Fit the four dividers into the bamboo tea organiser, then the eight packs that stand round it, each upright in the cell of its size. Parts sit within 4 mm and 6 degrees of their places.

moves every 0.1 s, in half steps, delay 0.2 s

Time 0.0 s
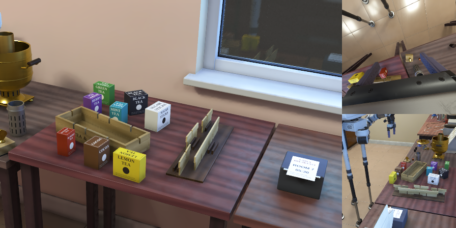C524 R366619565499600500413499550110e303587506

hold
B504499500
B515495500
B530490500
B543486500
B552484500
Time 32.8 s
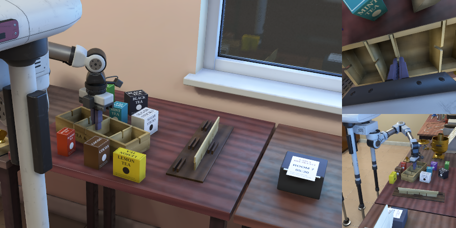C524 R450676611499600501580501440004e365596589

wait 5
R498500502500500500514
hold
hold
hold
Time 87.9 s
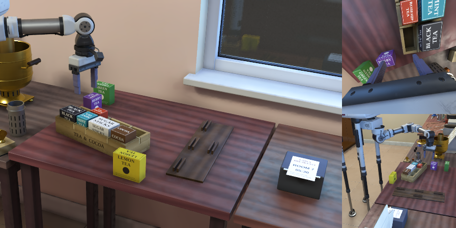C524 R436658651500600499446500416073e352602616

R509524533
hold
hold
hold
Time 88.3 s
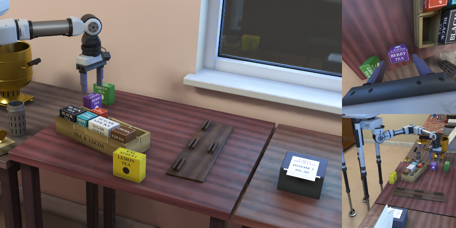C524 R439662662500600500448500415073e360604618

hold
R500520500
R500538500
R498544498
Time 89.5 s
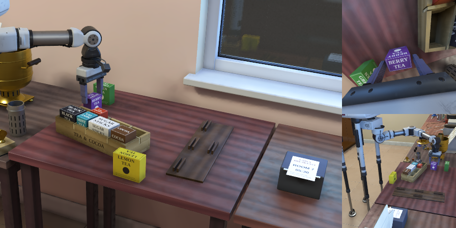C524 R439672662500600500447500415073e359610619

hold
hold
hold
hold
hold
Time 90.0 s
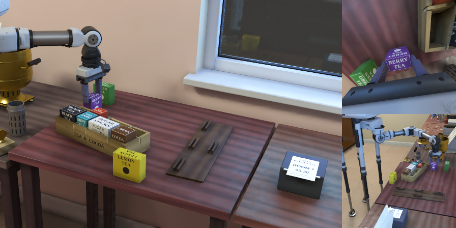C524 R439672662500600500447500415059e359610619

hold
R502476498500492500500
R503446495500482500500
R510416486500466500500
R520402471500454500500
R534410448500448500500
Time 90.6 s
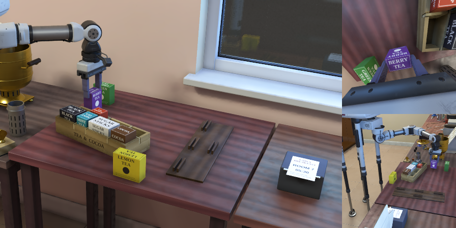C524 R439664661500600500455500410059e360607618

R546428430498446500500e524460498
R556452416498444500500e528470500
R562474407498444500500
R566488403500446502500
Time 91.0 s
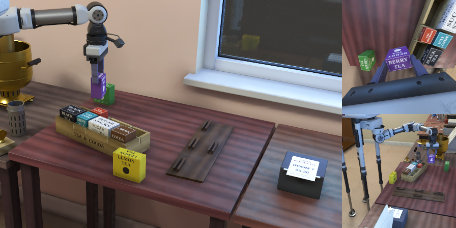C524 R447647649500600500493500400059e362596617

R566496403498446502500
R566500403498446500500
R566502403498444500500
R566500403500444500500
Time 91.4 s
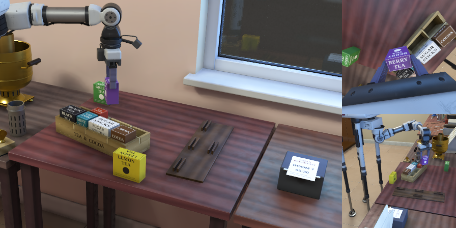C524 R461645629499600500532500405059e371591617

R564500405500446500500
R558504416500452500500
R548510430498458500500
R533518450498468500500
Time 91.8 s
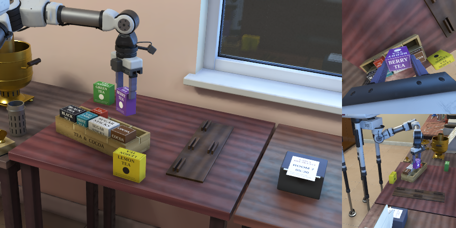C524 R475645609500600501566501425059e384586616

R520522471500480500500
R510514486500490500500
hold
hold
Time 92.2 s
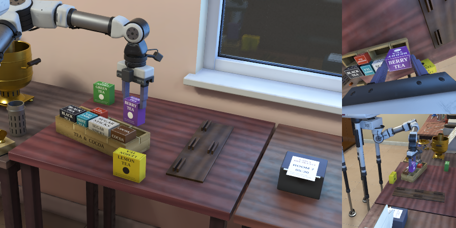C524 R482648600499600500580501440059e393584615

R498500502500500498500
hold
hold
R500512502502500500500
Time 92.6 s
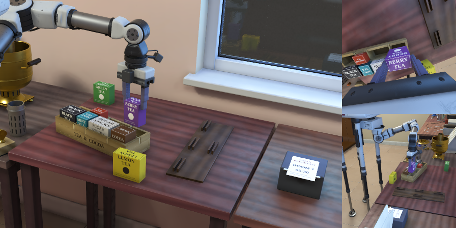C524 R482649600500600500580500440059e393584615

R501524504504498499500
R501530504
R500530502
R500532500
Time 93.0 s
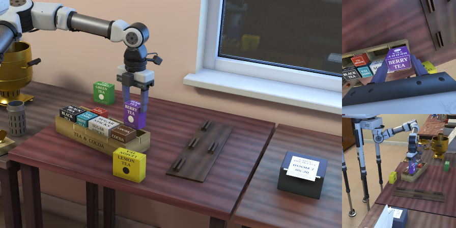C524 R482652600500600502581501441059e393585615

R500536500
R500540500
R500544500
R500542500
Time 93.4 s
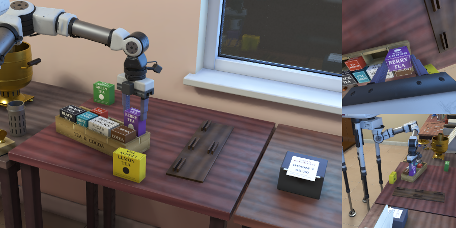C524 R482659600500600502581501441059e394588616

R500538502e505524505
R500528502e501524506
R500518502e504510501
R500508500e502502500
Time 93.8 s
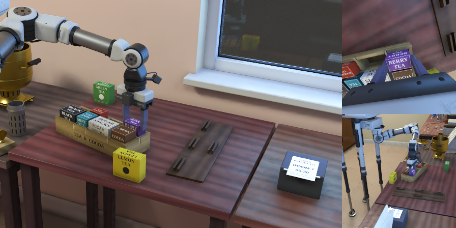C524 R482668600500600502581501441059e395593617

hold
hold
hold
R500500500500500500509
hold
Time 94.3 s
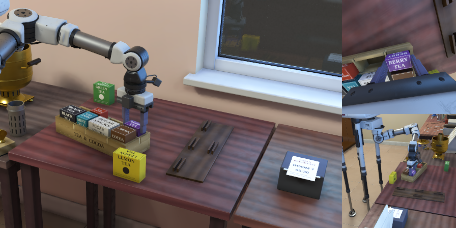C524 R482669601500600502581501441059e395594617

hold
hold
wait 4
R500486498
R499458494496498501500
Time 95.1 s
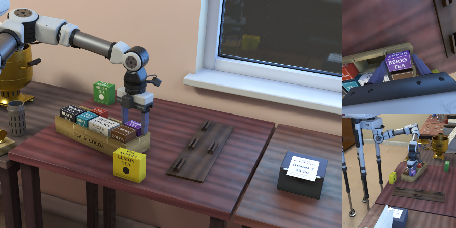C524 R482669601500600502581501441068e395594617

R498446464496494501532
R500456419498490500500
R498476383500486500500
R496490371500484502500
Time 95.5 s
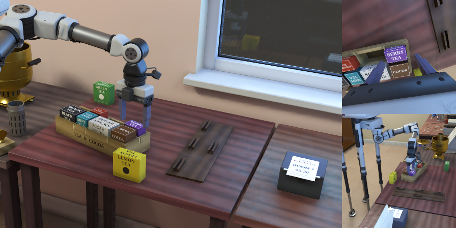C524 R482661595500600500582500443089e394591617

R495498377500486502500
R497502391498488500500e551508488
R498506411498490500500e544532497
R498512438498492500500e536528496
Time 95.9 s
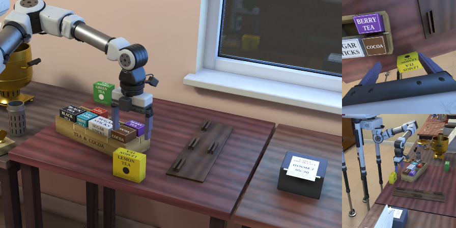C524 R481659569500600501588501452100e403585613

R500512464500494500500e522512497
R500506486
R500502498
hold
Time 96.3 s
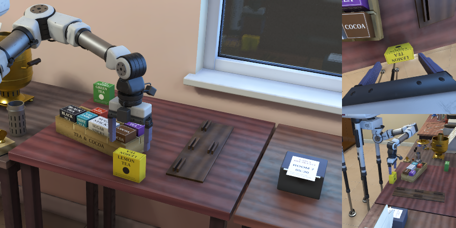C524 R481661558500600500590500457100e410589612

hold
R502514500
R502528500
R502532500498502500500
R500528502
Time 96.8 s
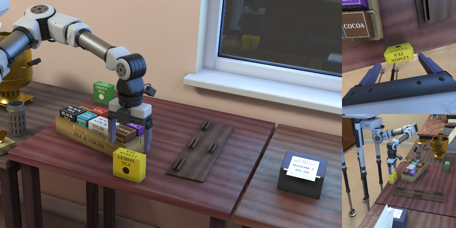C524 R481662558500600500590500457100e411590612

R500520502
R500514500
hold
hold
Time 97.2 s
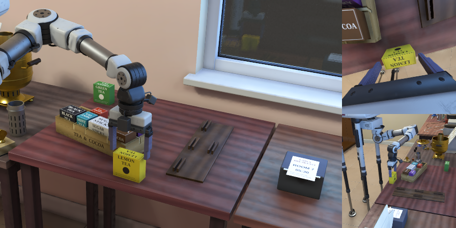C524 R482668558500600499590500456100e412593612

R500500500500500500485
hold
hold
hold
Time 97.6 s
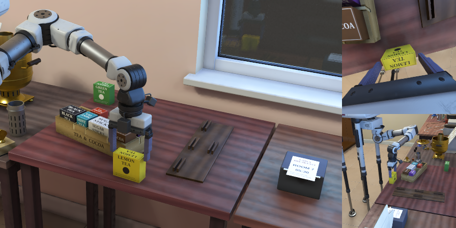C524 R482669558500600499590500456100e412593612

hold
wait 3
R500470502502500500500
R499438504502502500500
R496406515502506500500
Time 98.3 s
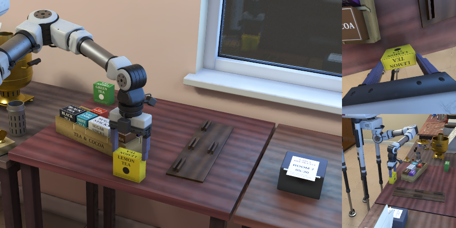C524 R482669558500600499590500456087e412593612

R491392532500508500500
R482406564500510500500
R472436591500510500500
R467470612500508500500
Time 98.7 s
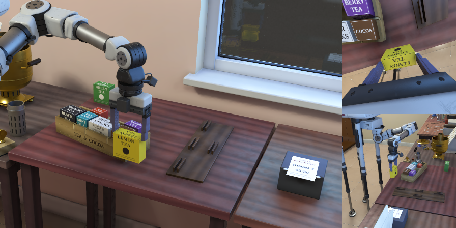C524 R481654560500600501589500454087e407585612

R466490623500508500500
R465500625500510500500
R465502623500510500500
R469502612500508500500
